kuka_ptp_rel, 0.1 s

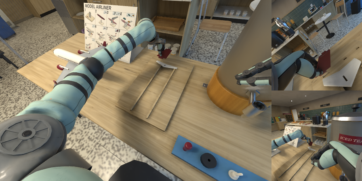R joints 93 80 -54 137 94 -52 114, 415 -41 277, -13 73 -67, 98 18 0, 0, tips 11 34 104, 18 40 105, 3 41 105. L joints 70 47 -37 66 78 -75 49, 713 254 67, 0 -17 -99, -100 0 0, 2, tips 12 -31 105, 18 -45 106, 3 -46 105. Torso joints 182. Base. Head 32 42. Camera 169 44 472, 48 39 -78, 52 -85 -11

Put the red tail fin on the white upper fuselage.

L: PTP_REL {A1 0.74, A2 0.19, A3 0.24, A4 -0.07, A5 0.92, A6 -0.99, A7 -0.26}
L: GRIP(0.0)
